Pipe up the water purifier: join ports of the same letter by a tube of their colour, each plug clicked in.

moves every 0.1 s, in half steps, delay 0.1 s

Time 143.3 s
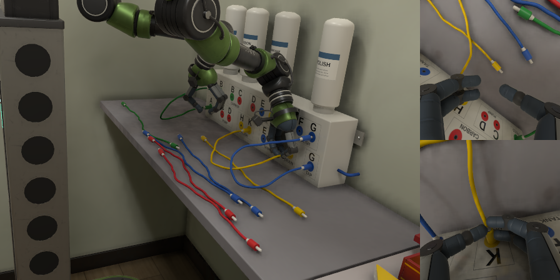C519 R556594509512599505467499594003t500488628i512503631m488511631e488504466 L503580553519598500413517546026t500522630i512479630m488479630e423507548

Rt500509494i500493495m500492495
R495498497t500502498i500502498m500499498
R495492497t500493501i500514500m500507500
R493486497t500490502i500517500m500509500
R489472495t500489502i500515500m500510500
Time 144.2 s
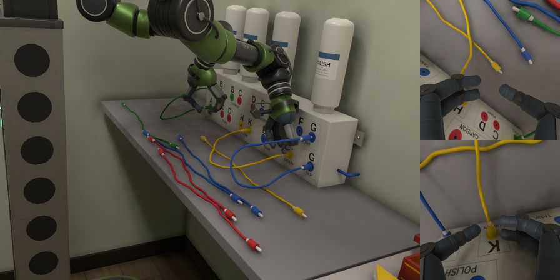C519 R554589508512599505467500594026t500478629i512521630m488521630e484505463 L503580553519598500413517546026t500522630i512479630m488479630e423507548

R476402460503526499500 L486506498498486495500
R474414451504532500500 L482508496498482495500
R473434444509538500500 L482508496500480496500
R474456442512540497500 L483510494500478496500
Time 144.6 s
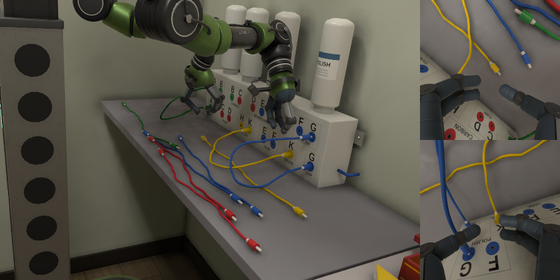C519 R551572502513599504479498598026t500478629i512521630m488521631e479506456 L501581553522598500410520539026t500522630i512479630m488479630e420507548

R475476440514542493500 L483510494501478498500
R476492438515544491500 L480510495500478500500
R474500437515544491500 L480510495502478501500
R474504437512546492500 L478510494502476501500
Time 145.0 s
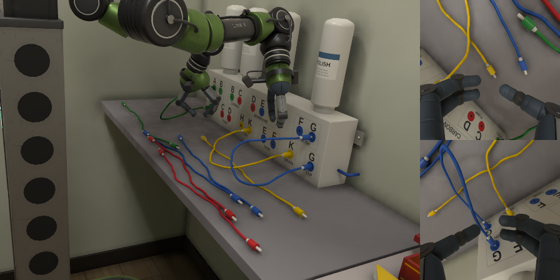C519 R547567492517598509502491600026t500478629i512521630m488521631e472507449 L499583552523597503406522527026t500522630i512479630m488479630e418507548

R472506436511546494500 L479512493502476501500
R473510435509546495500 L478512494500476500500
R473516435509546495500 L480512495500476500500
R475522435506546496500 L480512495500476500500
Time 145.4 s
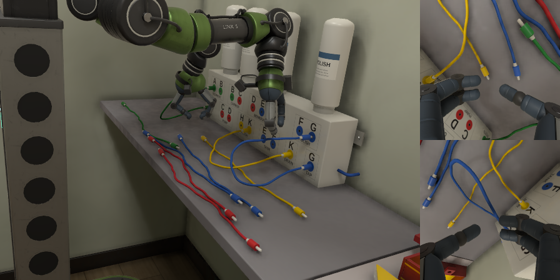C519 R543568482523597510528483595026t500478629i512521630m488521631e464506444 L495585551522597507403521515026t500522630i512479630m488479630e416507548

R474530437503546497500 L480512495502476501500
R474538437500546500500 L478512494501476503500
R474546437494546504500 L478512494501476503500
R474550437492546507500 L480510495501476503500
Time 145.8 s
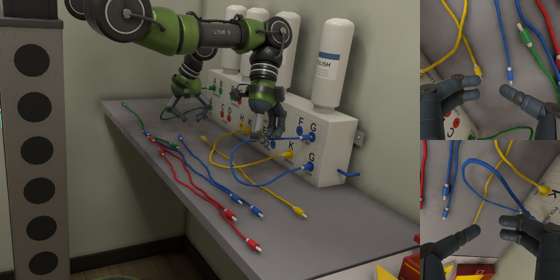C519 R540572471527596506551480584026t500478629i512521630m488521631e458505442 L492587551521597511402521501026t500522630i512479630m488479630e415507548

R476552438490544508500 L480510495500476504500
R476554438490544511500 L480510495499476506500
R478554439493544515500 L480512495498476508500
R479550442497542516500 L483510494499478506500
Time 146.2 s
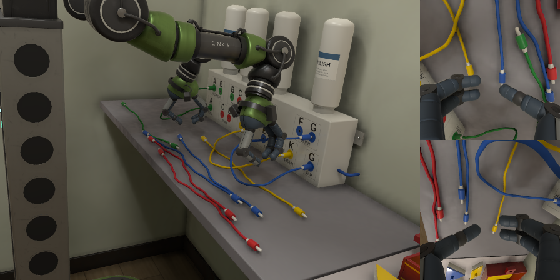C519 R536580462524597496569485570026t500478629i512521630m488521631e457505444 L489589550517598513402519489026t500522630i512479630m488479630e414507548

R480544449500536515500 L485510495499480506500
R484534459500528513500 L488506497500484504500
R487524470502522510500 L490506498501488503500
R491516481
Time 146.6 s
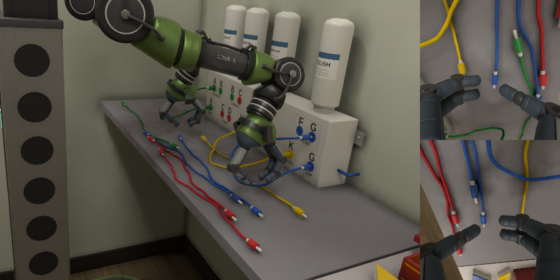C519 R532589451513599490586494551026t500478629i512521630m488521631e461506447 L487591549511598515404514476026t500522630i512479630m488479630e415507548

R494508489503508503500 L494502499500496500500
hold
hold
hold
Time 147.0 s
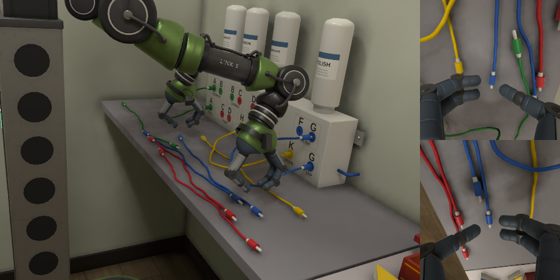C519 R532591449509599491589496546026t500478629i512521630m488521631e462506448 L486591549510598515405514473026t500522630i512479630m488479630e415507548

R498520499t500503500i500497500m500497500 L500518500498500508500t500497500i500503500m500503500
R499540497t500503498i500498499m500498499 L502538501495500515500t500496498i500502499m500502499
R499550497497500501500t500503500i500497500m500497500 L502548501496500518500t500497500i500503500m500503500
R501548498t500504498i500497499m500497499 L501546503496500514500t500496498i500503499m500503499
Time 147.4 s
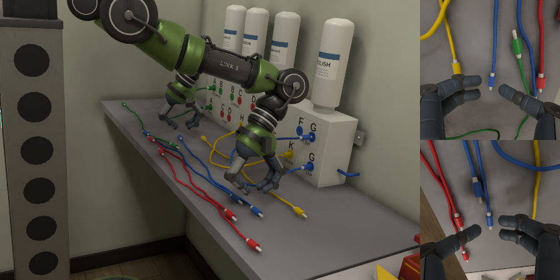C519 R531594449509599491589496545023t500480629i512519630m488519630e463506448 L486594549507599514404510472023t500520629i512480630m488480630e418507548

R501540498t500500501i500499501m500499501 L499540502498500508500t500493496i500506498m500506498
R498532499t500503499i500497499m500497499 L497534501t500501501i500500501m500501501
R496524498t500499502i500501501m500500501 L498524499i500499501m500499501
R496518500t500499501 L496518498
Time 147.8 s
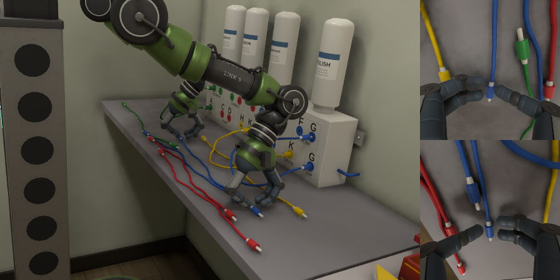C519 R532601448508599490589497546019t500482629i512517630m488517630e467507449 L486601549500599513404504472013t500515627i512484629m488484629e425507548

Lt500502501
Rm500501500
hold
Rt500503501i500496500m500495500 Lt500497501i500504500m500504500
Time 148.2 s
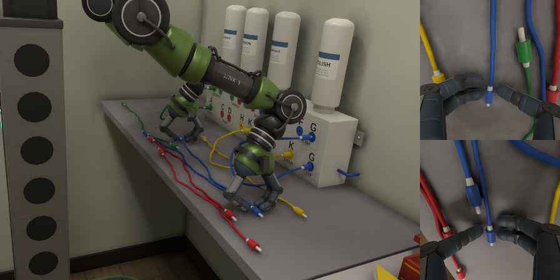C519 R532603448508599490589497546019t500482629i512518631m488518631e468507449 L486603549500599513404504472018t500518628i512482630m488482630e427507548

Rt500504501i500495500 Li500505500m500505500
Lt500497501
R500504500t500504501i500495500m500495500 L502504501t500496501i500505500m500505500
Rt500504501i500495500m500495500 Li500505500m500505500
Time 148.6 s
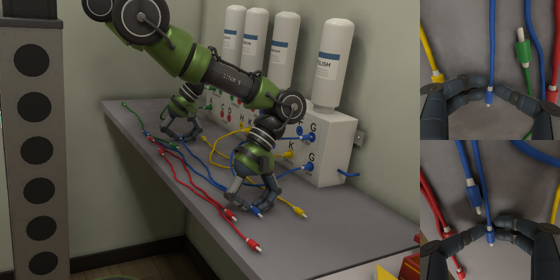C519 R531603448508599490589497546011t500486629i512514630m488513631e468507449 L485603549500599513404503472011t500515628i512487630m488486630e427507548

Rt500499501i500495500m500500499 Lt500497501i500505500m500502500
Ri500495500m500500499 Lt500502501i500505500m500499500
Ri500495500 Li500505500
Ri500495500 Li500505500
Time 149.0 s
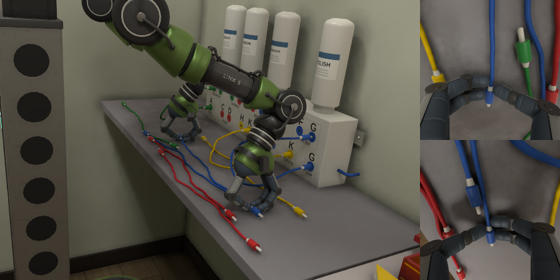C519 R531603448508599490589497546008t500486628i512509630m488513631e468507449 L486603549500599513404504472007t500513628i512491631m488487631e427507548

Ri500495500 Li500505500
Ri500495500 Li500505500
Ri500495500 Lt500501501i500505500
Ri500497500 Lt500499500i500501499m500502499
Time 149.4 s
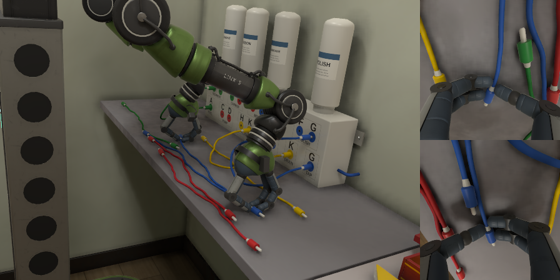C519 R532603448508599490589497545006t500485629i512505631m488513631e468507449 L486603549500599513404504472006t500514628i512496631m488486631e427507548

Rt500504498i500497498m500496498 Lt500494497i500504497m500506497
Rt500509495i500494496m500492496 Lt500489494i500507495m500510495
Rt500513492i500491493m500489494 Lt500488493i500509494m500510495
Ri500491494
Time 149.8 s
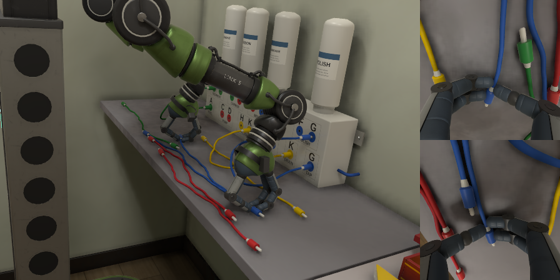C519 R532604448508599490589497545004t500487628i512503630m488511630e468507449 L486604549500599513404504472003t500513627i512496629m488489630e427507548

Rm500491495
R498500499 L498500499
hold
hold
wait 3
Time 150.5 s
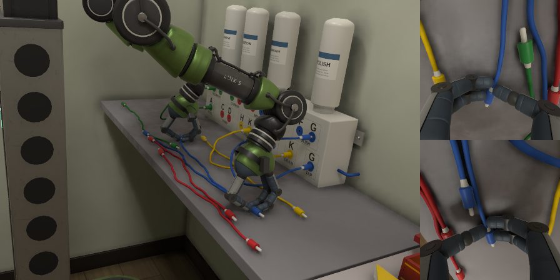C519 R532604448508599490589497545003t500488627i512503629m488511630e468507449 L486604549500599513404504472003t500512627i512496629m488489630e427507548

R498496499 L498496499t500493497i500506497m500506497
R497480501t500507496i500494497m500494497 L498480499502500496500
R497462503t500507497 L497462497502500492500t500495498i500505498m500505498
R497456503t500504499i500497499m500496499 L497456497502500492500t500496498i500504498m500504498
R495462502m500496498 L495462497502500492500
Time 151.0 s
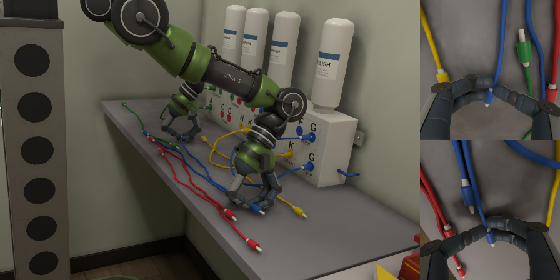C519 R532601449508599490589497545003t500487627i512503630m488511630e467507449 L486601549502599513404506472003t500513628i512496630m488489630e424507548

R497476501i500496498 L498476499
hold
hold
hold
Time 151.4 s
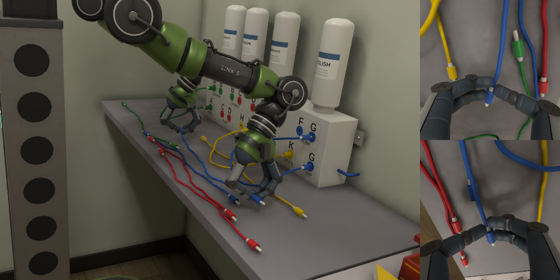C519 R531596449509599490589497545004t500487628i512504630m488511631e464506448 L486596549505599514404509472003t500513628i512496630m488489630e420507548

hold
hold
hold
hold
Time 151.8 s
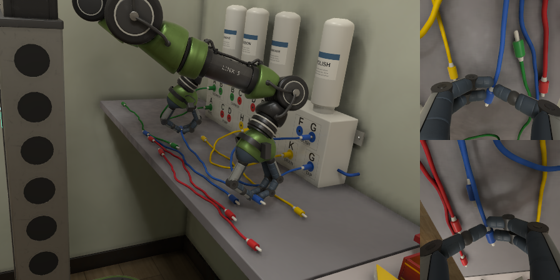C519 R532596449508599490589497545004t500487628i512504630m488511631e464506448 L486596549505599514404509472003t500513628i512496630m488489630e420507548

hold
hold
R499462517504488491500 L498474514504506491500
R498426532508476484500 L497448530506512483500
R496398547510466478500 L497428540507518475500
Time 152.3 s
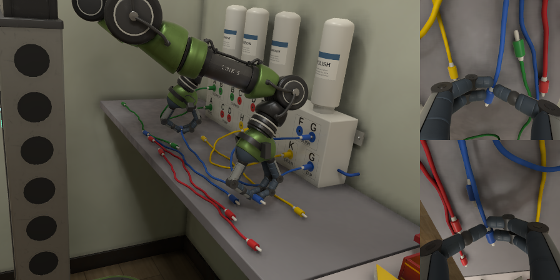C519 R532595449510599490588496547004t500487628i512504630m488511631e463506448 L486595549506599514404510473003t500513628i512496630m488489630e419507548

R494392550509464476500t500506497i500495497m500495497 L496420542508518473500
R496402556509464476500t500507497i500494497m500494497 L498418543508520473500t500495498i500505498
R499416559508462477500t500508495i500493496m500493496 L500420542507520475500t500494497i500506497m500506497
R502436563506460483500t500509494i500492495m500492495 L503426541506520478500i500505497m500505497
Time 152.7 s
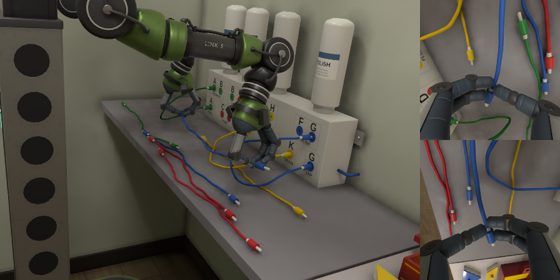C519 R532580456522598498578484560004t500487628i512504630m488511630e452504443 L486585555520597517404523482003t500513628i512496630m488489630e407506547

R504456568505458489500t500511493i500491494m500491495 L503434541506520483500t500495498i500504498m500504498
R504472572503458495500t500510494i500492495 L504448539505522489500
R504486577500456500500t500506497i500495497m500495497 L504462539504522495500
R502492582497454501500t500505498i500496498m500496498 L505478537504522502500
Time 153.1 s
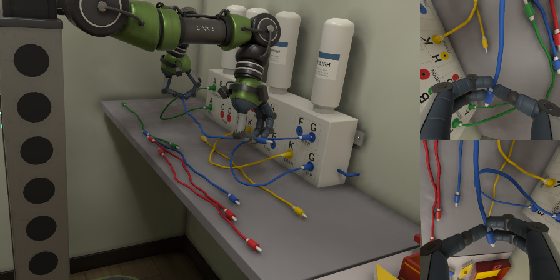C519 R532570469530595508558475577003t500488628i512503630m488511630e450503438 L487572563534593516407535496003t500513628i512497630m488489630e399504545

R502496587497454503500 L506488536504522506500
R503498589497454501500 L505492531503524508500
R503500594499454502500 L506494529505524509500
R502500596499452502500 L505494527506524507500
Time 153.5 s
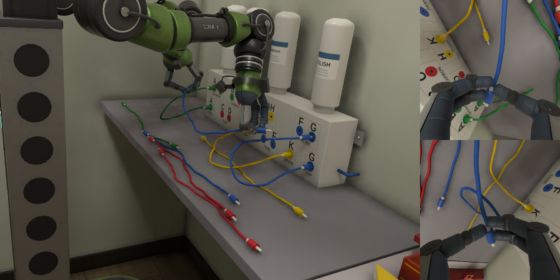C519 R533569483527595514536477590004t500487628i512504631m488511630e457505438 L488569569534593513406533509003t500513628i512497631m488489630e401504544

R501500598497452501500 L507496523506522507500
R502500600495454502500 L506496520506522507500
R502506600492456503500 L505494518506522507500
R500516599487458505500 L505494513506522507500
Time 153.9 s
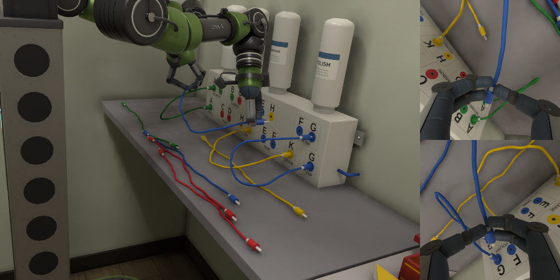C519 R533569497522596518514479597004t500487628i512504631m488511630e466506442 L489568573532594511407529521003t500513628i512497631m488489630e404505544

R501528598484458506500 L505496509505520509500
R500544595480460506500 L506496507507520510500
R500560590480462506500 L506496505507518510500
R500572586482466505500t500506496i500494496m500494497 L505494503506518507500
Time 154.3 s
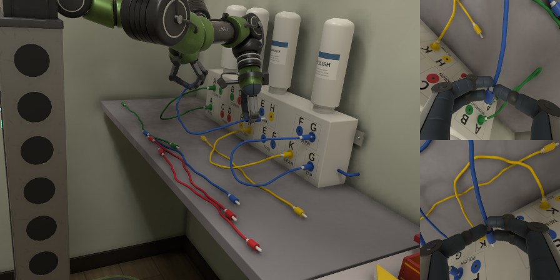C519 R533572514515598515490486599004t500487628i512504631m488511630e475507454 L490567575529595510409524533003t500513628i512497631m488489630e406505544

R501578578486470502500t500508496i500493496m500493497 L504496502506514507500
R502574563489476499500t500509495i500492495m500492496 L502496501504512506500
R502564547494482499500t500510494m500491496 L501498498503510503500
R503546528496488498500t500511493i500491494m500490495
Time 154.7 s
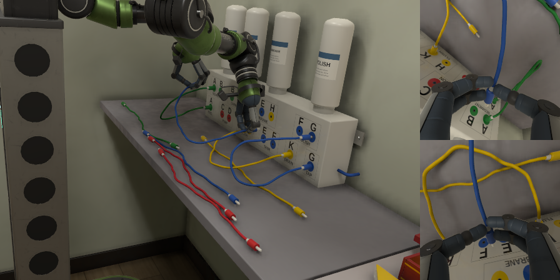C519 R533586529511599506470497595003t500487628i512503630m488511630e483504470 L491567576525596511412518543003t500513628i512496631m488489630e408506545

R502530514t500512493i500490494 L499498497
R502516505
Rt500508495i500493496m500493496 L499498497502500501500
Rt500505498i500495498m500496498
